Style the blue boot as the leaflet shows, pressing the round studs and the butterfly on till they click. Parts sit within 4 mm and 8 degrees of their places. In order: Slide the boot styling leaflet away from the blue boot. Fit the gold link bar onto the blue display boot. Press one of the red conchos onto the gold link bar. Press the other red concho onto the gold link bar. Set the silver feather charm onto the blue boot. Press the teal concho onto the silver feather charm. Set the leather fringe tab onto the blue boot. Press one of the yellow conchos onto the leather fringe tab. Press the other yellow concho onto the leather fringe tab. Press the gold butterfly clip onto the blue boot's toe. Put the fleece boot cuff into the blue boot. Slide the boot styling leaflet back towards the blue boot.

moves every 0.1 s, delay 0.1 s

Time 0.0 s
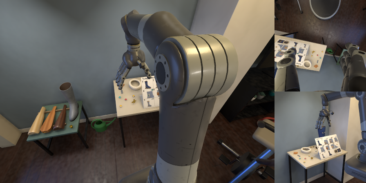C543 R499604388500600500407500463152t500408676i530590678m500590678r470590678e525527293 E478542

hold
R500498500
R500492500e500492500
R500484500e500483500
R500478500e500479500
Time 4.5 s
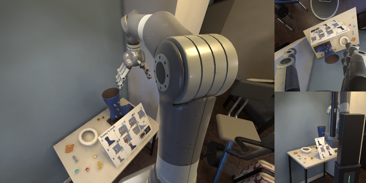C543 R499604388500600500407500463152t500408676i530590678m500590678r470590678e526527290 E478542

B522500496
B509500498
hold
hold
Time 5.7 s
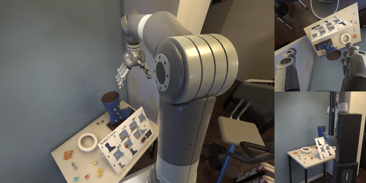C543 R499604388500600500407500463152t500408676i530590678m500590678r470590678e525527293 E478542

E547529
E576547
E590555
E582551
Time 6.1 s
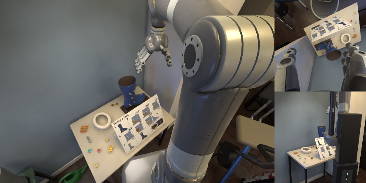C550 R534601387500600500401500484152t500408676i530590678m500590678r470590678e539524289 E491550

E555534
hold
hold
hold
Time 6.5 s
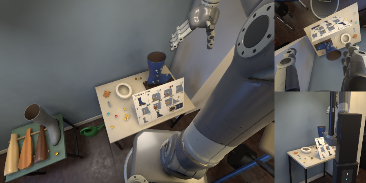C559 R570598378500600500400500508152t500408676i530590678m500590678r470590678e552522281 E505559

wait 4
Ri500505498r500505498
Ri500516492r500516492
Ri500517491r500517491
Ri500526483r500526483
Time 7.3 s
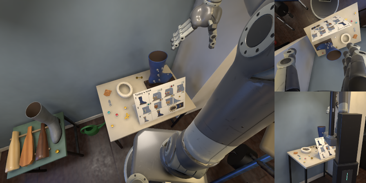C559 R571598378500600500400500508152t500408676i530600674m500590678r470600674e552522281 E505559

Ri500519487r500519487
Ri500515489r500515489
hold
hold
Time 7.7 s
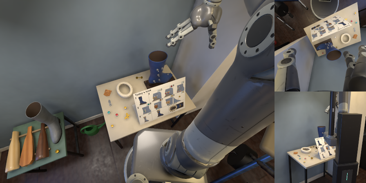C559 R571598378500600500400500508152t500407676i530622659m500590678r470622659e552522281 E505559

R501504501499504500500t500504500m500497500
R503509501498509500500t500512500m500489500
R505514502497514500500t500511500m500489500
R506517503497517501500t500510499m500490499
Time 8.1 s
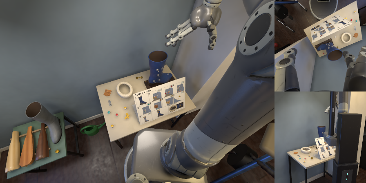C559 R572600378500600498401500515149t500413677i530625657m500585679r470625657e552522282 E505559

R506518504496518501500t500508499m500490499
R506518504496518500500t500507500m500489500
R505518504497517499500t500506500m500488500
R505518504497517499500t500507500m500488500
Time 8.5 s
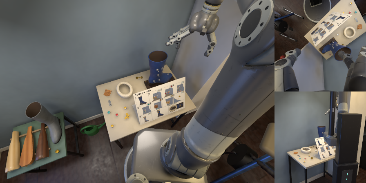C559 R574608379498600492409501542123t500424676i530625657m500570678r470625657e555524289 E505559

R505519505496518500500t500507500m500488500
R505520507496518499500t500508499m500488500
R505521508497518499500t500508499m500488500
R505520508497518499500t500509500m500488496
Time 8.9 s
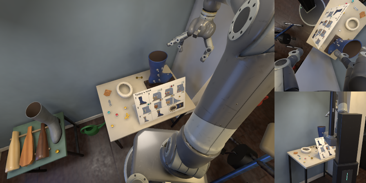C559 R576617381497599487424506565100t500432676i530625657m500556678r470625657e556527296 E505559

R505520509497517498500t500509500m500488490
R504522511497517498500t500510500m500487483
R503523512497518498500t500510500m500489487
R504523514497518498500t500510499m500490492
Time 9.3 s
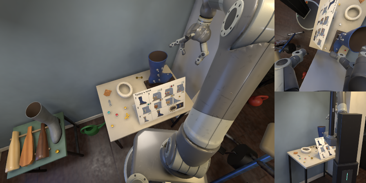C559 R578626386495598483445512583073t500442676i530625657m500538667r470625657e559531305 E505559

R504524515497517498500t500512492m500497498
R504525515498517498500t500512487m500496499
R503526516498517498500t500512484
R503527516497518497500t500511489
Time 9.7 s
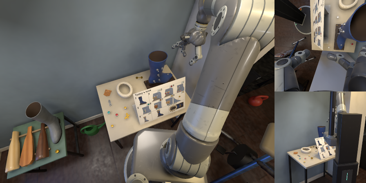C559 R580637392493598479471518594050t500457669i530625657m500530660r470625657e560539315 E505559

R502529517497518497500t500509494m500499500
R501530518498517497500t500501502i500499500m500497499r500499500
R502530517498517497500t500501504i500497503m500488496r500497503
R502532517498518497500t500499500i500500499m500500501r500500499
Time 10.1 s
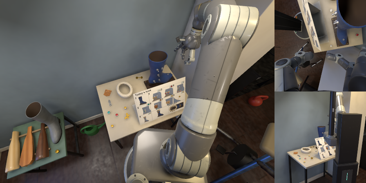C559 R581650400491597476499524597036t500468658i530624657m500528660r470624657e561548327 E505559

R501534517499518496500t500504497m500502501
R500536516499517496500t500503498i500501499m500506502r500501499
R500537514499517496500t500502499i500505496r500505496
R500539514499518496500i500505496r500505496
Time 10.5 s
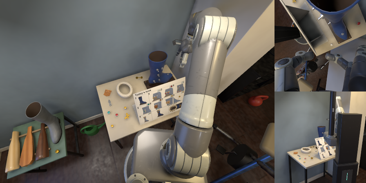C559 R581665407490596475527527593033t500469658i530620661m500526660r470620661e561560337 E505559

R500541513499518496500r500502498
R500542511499517496500
R500543509500517495500r500501499
R502544507500518495500r500503497
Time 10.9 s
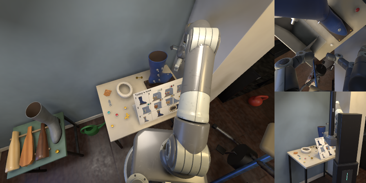C559 R581684413489596475553527580034t500470658i530624658m500527660r470623659e561574345 E505559

R504545505501518495500
R507545504502517495500
R511543501502517495500
R515542497503517494500
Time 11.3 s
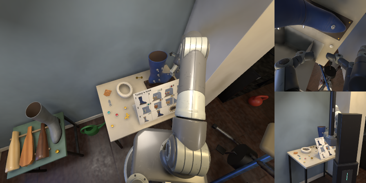C559 R583704415490597477575522562034t500470658i530623658m500527660r470622659e561587350 E505559

R521540494505517494500
R524538491506517494500
R526537489508515494500
R526536489510513494500
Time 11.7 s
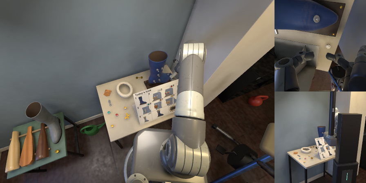C559 R593724413494599485592511538034t500470658i530623658m500527660r470622659e564596352 E505559

R519529492511510495500
R509521495509506496500
R503511497
R501503499502500499500
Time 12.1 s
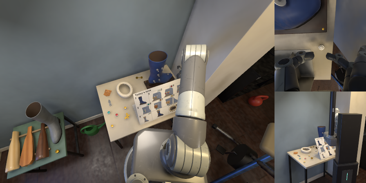C559 R599736410499600498596501527034t500470658i530623658m500527660r470622659e566596352 E505559

hold
R500499500501500500500
hold
R500500500
